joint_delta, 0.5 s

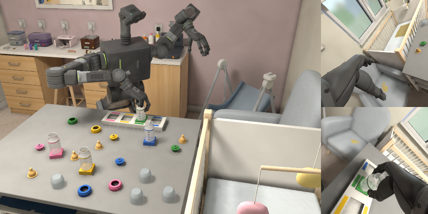R joints 107 48 -96 128 -107 54 -144, 418 -69 96, 1 1 -100, 63 78 1, 43, tips 14 17 124, 23 75 125, 6 75 125, -10 43 56, -22 41 51. L joints 19 129 27 126 102 -67 63, 399 289 347, 17 3 -98, -96 -20 -18, 96, tips 15 12 123, 21 -106 124, 4 -106 125, -13 -107 122, -28 -104 102. Torso joints 185. Base. Camera 1711 -570 848, -79 38 -47, 44 90 -2

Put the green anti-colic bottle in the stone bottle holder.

R485503489503482495502485t503532491i498484496m500484495r500500500l500500500 L500501501498501500499500 T499 B500500500
